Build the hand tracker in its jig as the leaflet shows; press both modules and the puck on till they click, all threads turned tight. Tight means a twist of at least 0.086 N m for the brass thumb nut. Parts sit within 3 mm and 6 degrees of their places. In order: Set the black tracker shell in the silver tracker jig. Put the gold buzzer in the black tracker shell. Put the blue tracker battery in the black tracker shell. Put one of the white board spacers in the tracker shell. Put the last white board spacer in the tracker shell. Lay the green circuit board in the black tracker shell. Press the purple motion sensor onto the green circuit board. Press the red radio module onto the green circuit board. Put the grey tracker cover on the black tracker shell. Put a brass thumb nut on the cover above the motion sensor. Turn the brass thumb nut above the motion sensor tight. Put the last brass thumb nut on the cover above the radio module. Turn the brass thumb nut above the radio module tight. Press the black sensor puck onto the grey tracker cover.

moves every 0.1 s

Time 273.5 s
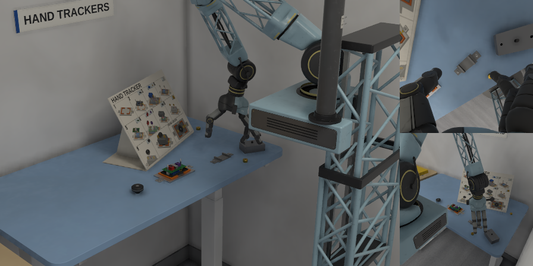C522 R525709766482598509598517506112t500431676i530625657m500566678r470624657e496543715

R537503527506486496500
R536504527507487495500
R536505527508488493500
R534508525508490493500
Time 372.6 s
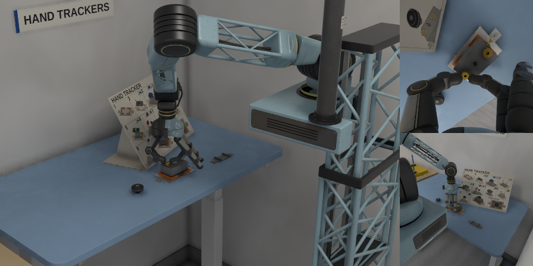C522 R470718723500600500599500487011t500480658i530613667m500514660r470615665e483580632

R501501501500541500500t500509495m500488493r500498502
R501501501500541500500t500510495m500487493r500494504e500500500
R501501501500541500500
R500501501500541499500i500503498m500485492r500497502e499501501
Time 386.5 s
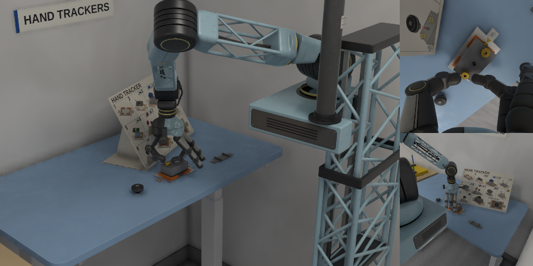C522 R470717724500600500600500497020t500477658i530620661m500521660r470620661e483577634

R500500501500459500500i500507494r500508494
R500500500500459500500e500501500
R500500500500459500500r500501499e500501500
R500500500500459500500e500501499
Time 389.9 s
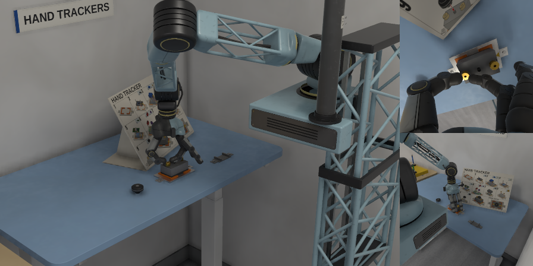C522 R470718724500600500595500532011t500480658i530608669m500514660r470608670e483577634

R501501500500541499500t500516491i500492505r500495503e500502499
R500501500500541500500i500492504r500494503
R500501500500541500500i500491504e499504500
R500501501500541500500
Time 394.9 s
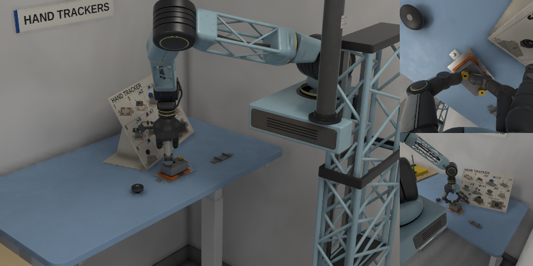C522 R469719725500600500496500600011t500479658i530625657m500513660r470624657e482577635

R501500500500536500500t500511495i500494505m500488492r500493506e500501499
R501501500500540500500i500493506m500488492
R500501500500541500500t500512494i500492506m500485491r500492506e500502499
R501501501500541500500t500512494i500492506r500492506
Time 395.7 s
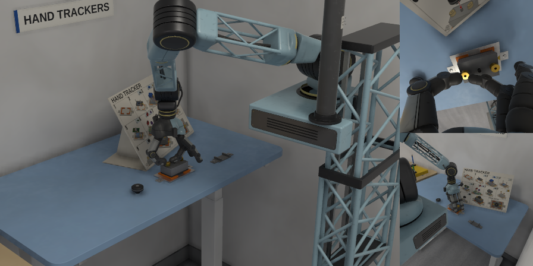C522 R470719724500600500591500542011t500480658i530608669m500514660r470608669e482576635

R500501501501541500500t500514492i500492504m500481488r500493504e500502498
R500501502501541500500e500503498
R500501502500541499500t500515492i500495503m500479487e499504500
R501501502500541499500t500515491i500497502m500479486r500496502
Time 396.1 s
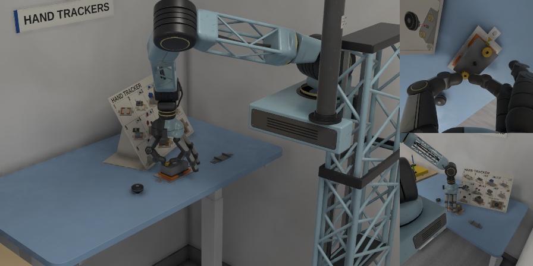C522 R469718723500600500598500482010t500480658i530600673m500514660r470601673e483577635

R501501502500541500500t500516491i500497502m500478486r500495502e499503501
R501502502500541500500
R501501502500541500500i500497501m500477485r500496502e499502501
R500501502500541499500
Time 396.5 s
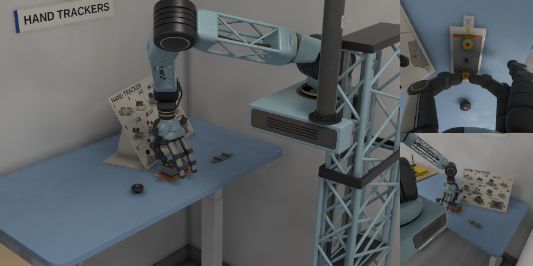C522 R469719723500600500570500429010t500481659i530597675m500514660r470596675e483577634

R500501502500541499500e499504501
R501501502500531500500
R501501502500514500500
R501501502500503500500
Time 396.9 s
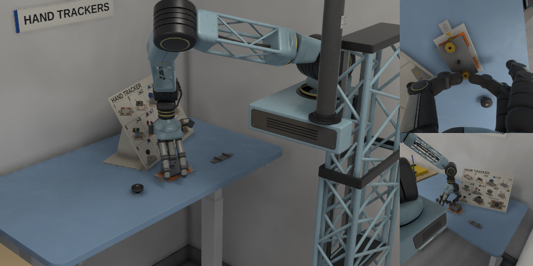C522 R469719723500600500534500406010t500481659i530595676m500514661r470595676e483577634

hold
Rt500514491i500499500m500477485r500499500
Rt500507496m500488494
R501501502500498500500t500499500i500501500m500499500r500501500
R501500502500495500500i500501500m500501500r500501500
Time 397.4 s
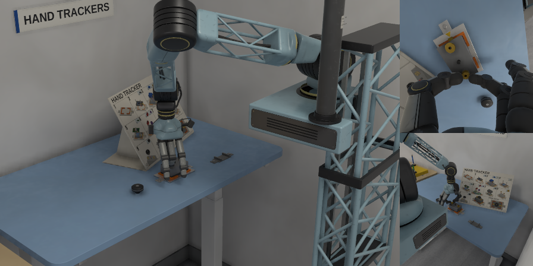C522 R469719723500600500534500406010t500481659i530595676m500515661r470595676e483577634

R502499502500490500500
R502498502500480500500t500498500m500501500e500500499
R501498501500468500500t500497500m500502500
R500499500500461500500t500495500i500503498m500506500r500503498e501498498
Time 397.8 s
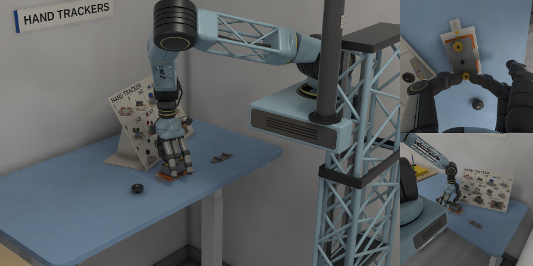C522 R470718724500600500560500420014t500479658i530596676m500516661r470596676e483576635

R500499500500459500500t500497500i500515491r500516491
R501499500500459500500i500517491m500503499r500517490e500501501
R501499501500459500500i500517490r500516490
R501500501500459500500t500501499i500516489r500515489e500500499
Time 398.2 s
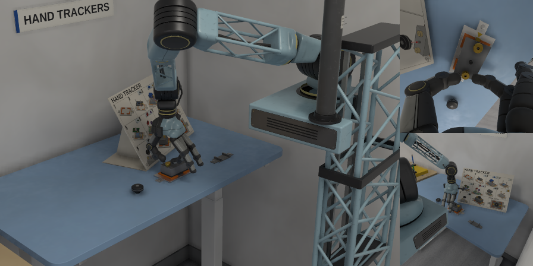C522 R470718724500600500595500468021t500477658i530612667m500521660r470611667e483576635

R500500501500459500500t500501500i500511491r500512491
R500500500500459500500i500508493r500509493e500500500
R500500500500459501500r500505496e500500500
R501500500500459501500
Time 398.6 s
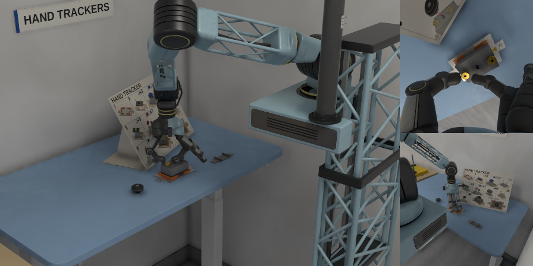C522 R470718724500600500596500529020t500477658i530623658m500521660r470623658e483576635

R500500501500459500500i500501499e500499501
R500500501500459500500e500501499
R500500500500459500500
R500500500500459500500i500501500e500499501
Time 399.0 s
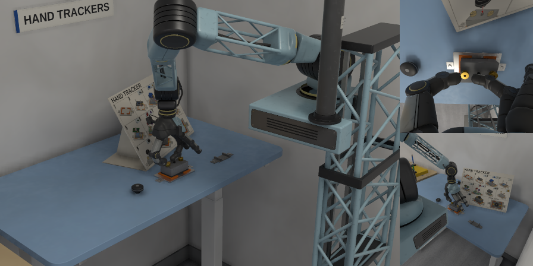C522 R470718724500600500562500579020t500477658i530624657m500521660r470625657e483575636

R500500501500459500500
R500500501500459500500e499501501
R499500500500460500500
R500501500500464500500e499503502
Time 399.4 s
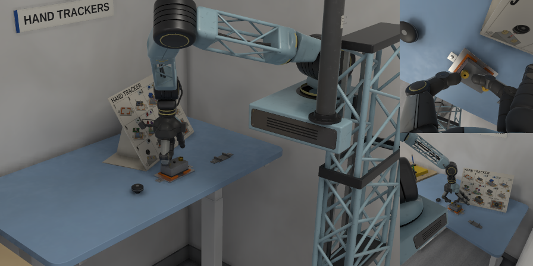C522 R469718724500600500505500600020t500477658i530625657m500521660r470625657e483575636

R500502500499472500500
R500502500500482500500
R500501500500492500500
hold
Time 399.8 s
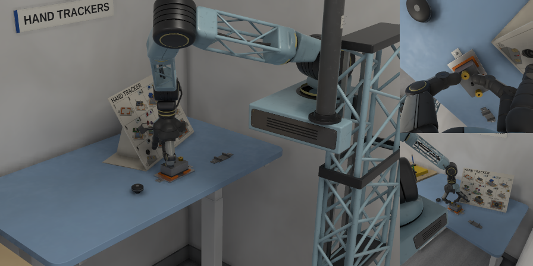C522 R469719724500600500476500597020t500477658i530625657m500521660r470625657e482575637

hold
R500500501500502500500t500501500m500499500
R500499501500503500500t500505500m500495500
R500500500500505500500
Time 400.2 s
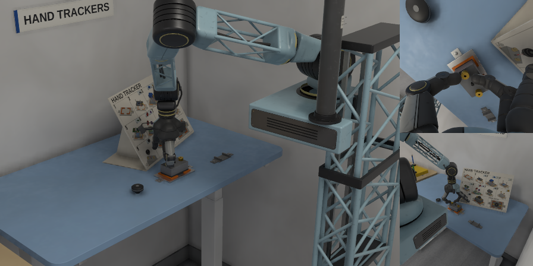C522 R469719724500600500478500598018t500478658i530625657m500519660r470625657e482575637

R500500500500507500500t500505500m500495500e500502498
R501500501500513500500t500499499m500495500
R501500501500521500500t500498499m500495500e500502499
R500500501500531500500t500502498m500497498
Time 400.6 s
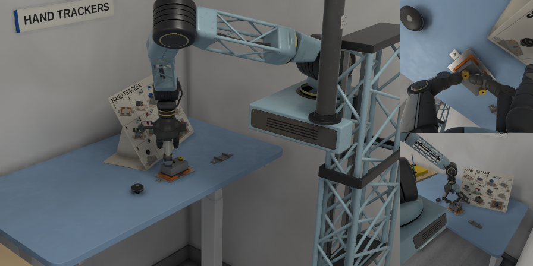C522 R469719724500600500498500600011t500479658i530625657m500514660r470625657e482575637

R500500500500537500500t500509495i500496503m500490493r500495504e500502498
R500500500500540500500t500515492i500493506m500483488r500493506
R501501500500541500500t500516491i500493506m500479486r500493506e500502498
R501501501500541500500i500492506m500478486r500492506
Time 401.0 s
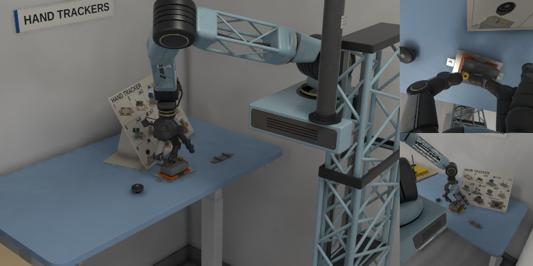C522 R469719724500600500553500585011t500480658i530619661m500514660r470619662e482575636

R501501501500541499500i500492506r500492506e500501497
R500501501500541499500i500492506r500492506
R500501501501541500500i500492505r500492505e500503498
R500501501501541500500i500492505r500492505e500503497
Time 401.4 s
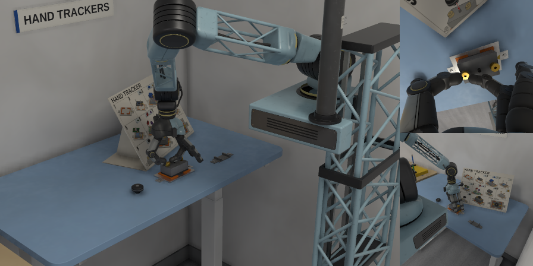C522 R470719724500600500592500539011t500480658i530610668m500514660r470610668e483575636

R501501501500541500500i500492505r500492505e500502497
R500501501500541500500i500492505r500492505
R500501501500541499500e499503501
R500501501500541499500
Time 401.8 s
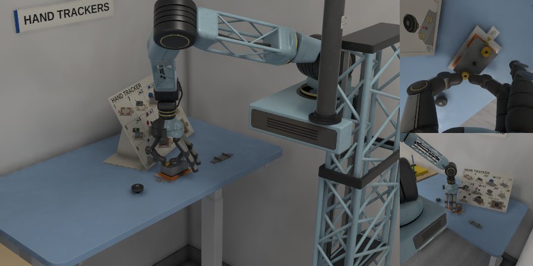C522 R469719724500600500598500479011t500480658i530601674m500514660r470601674e483576635

R500501501500541500500e499504501
R500501502500541500500
R500501502500541500500e499503500
R500501502500542500500
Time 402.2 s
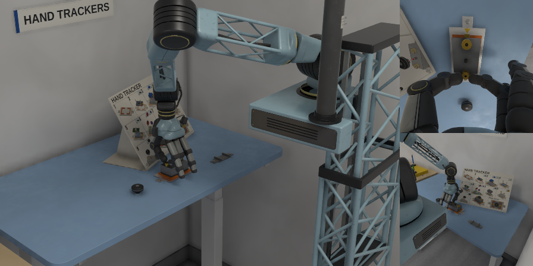C522 R469719723500600500568500427011t500481658i530599675m500514660r470599675e483576635

R500501502500540500500e499504501
R500501502500527500500
R501501502500511500500
hold
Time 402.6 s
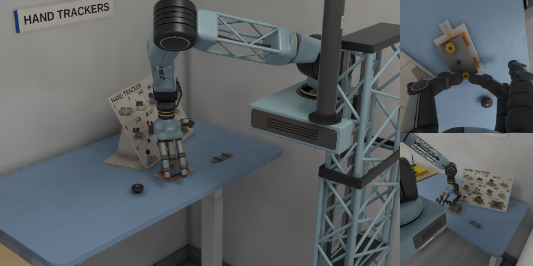C522 R469719723500600500534500406011t500481658i530599675m500515660r470599675e483576635

Rt500515492m500476485r500500499
Rt500513493m500479487
Rt500505497m500491495r500501500
R501501501500498500500t500499500m500499500r500501500
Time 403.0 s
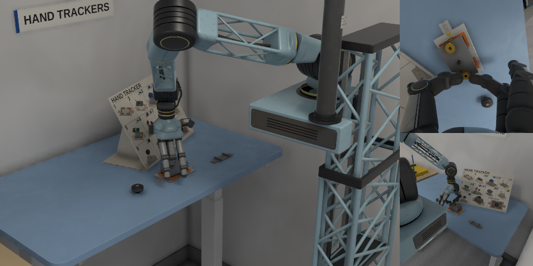C522 R469719723500600500534500406010t500481658i530599675m500515661r470599674e483576635

R501500501500494500500m500501500
R501498502500489500500t500498500
R501498501500478500500t500498500m500502500e501498498
R501498500500466500500t500497500m500502500
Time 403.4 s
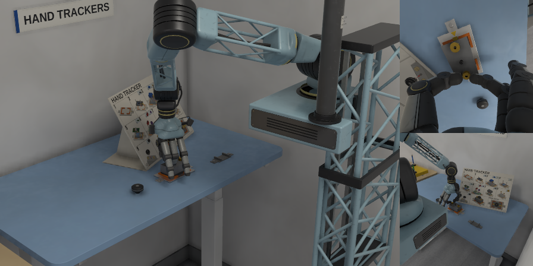C522 R469718724500600500550500413013t500480658i530599675m500517661r470599675e483576635

R501499500500460500500t500496500i500502499m500504499r500502499e500499499
R500499501500459500500t500497500i500513492r500513492
R501500501500459500500t500499500i500519488r500515490e500500500
R501500500500459500500i500518488r500515490
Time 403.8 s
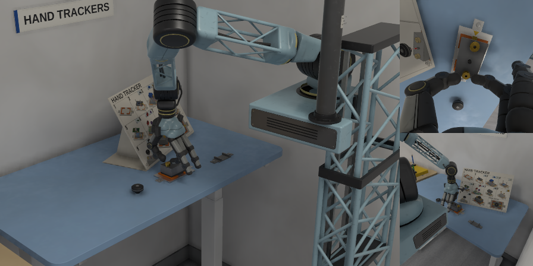C522 R469718724500600500590500457020t500477658i530610669m500520660r470609669e483575636

R501500500500459500500i500512491r500514490e500500500
R500499501500459500500i500508493r500511491
R500500501500459500500e500500500
R500500501500459501500i500504496r500504496e500500500
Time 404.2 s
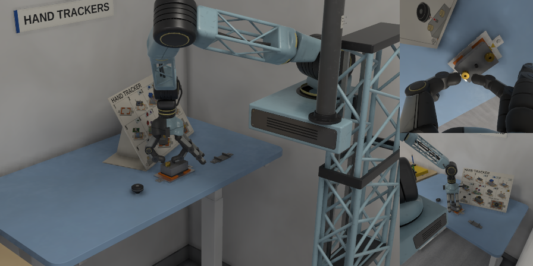C522 R470718724500600500599500517020t500477658i530621660m500520660r470622659e483575636

R500500500500459501500i500505496
R500500500500459500500e500499502
R500500501500459500500e500500500
R500500501500459500500i500501499
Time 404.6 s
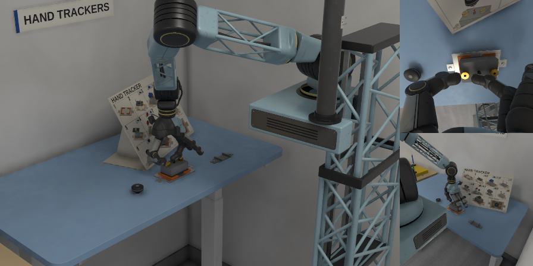C522 R469718724500600500571500571020t500477658i530625657m500520660r470624657e483574636

R500499501500459500500e500498501
R500500501500459500500
R500500500500459500500e500500500
R500501500500460500500
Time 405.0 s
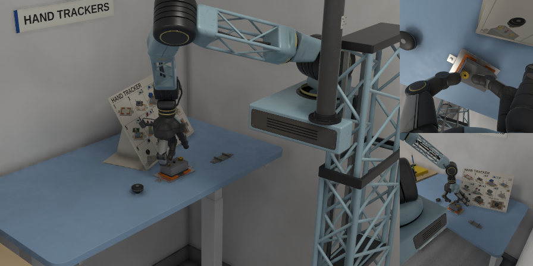C522 R469718725500600500517500598020t500477658i530625657m500520660r470624657e483574637

R500501500500465500500e499502501
R500502500500474500500
R500502500500485500500
R500501500500494500500
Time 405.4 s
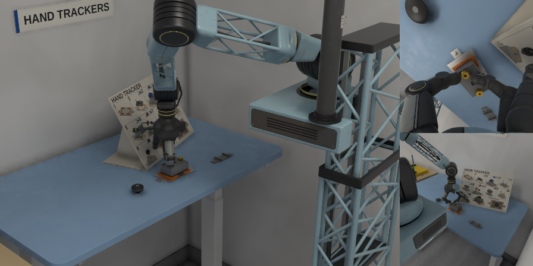C522 R469718724500600500478500597020t500477658i530625657m500520660r470624657e482574638

hold
hold
R501500499500502500500t500502500m500498500
R501501499500503500500t500505500m500495500
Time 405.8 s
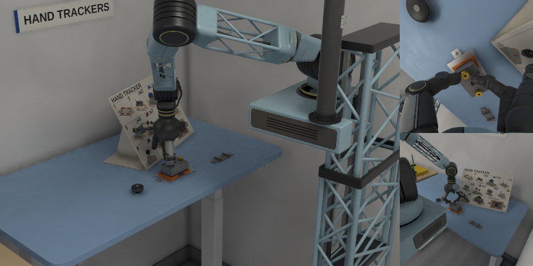C522 R469719724500600500477500597020t500477658i530625657m500520660r470624657e482574638

R501501499500504500500t500505500
R500500500500507500500t500504500m500495500
R500500500500513500500t500504500m500495500e500502499
R500500501500521500500t500499499m500499499
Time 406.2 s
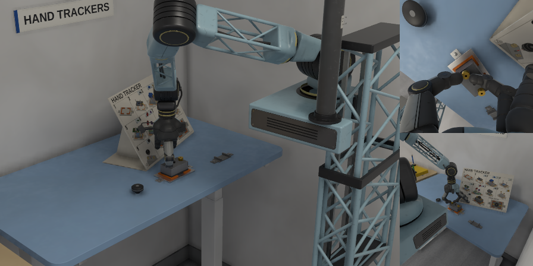C522 R469719724500600500489500599011t500481659i530625657m500516660r470624657e482574637

R501500501500530500500t500505496i500497503m500492495r500497503e500503499
R501501501500538500500t500510493i500493506m500483490r500494505
R501501500500541500500t500515491i500493506m500479486r500493506e500501498
R501501500500541500500i500492506m500479487r500492506e499504499
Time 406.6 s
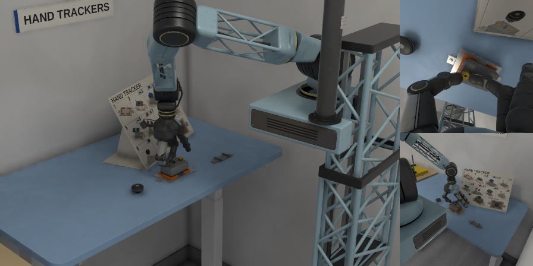C522 R469719724500600500540500592011t500480658i530619662m500515660r470620661e482574637

R501501500500541500500t500516491i500492506m500478486r500492506
R501501501500541500500i500492506r500492506e500501498
R501501501500541500500i500492505r500492505
R501501501500541499500t500515491i500492505r500492505e500502497
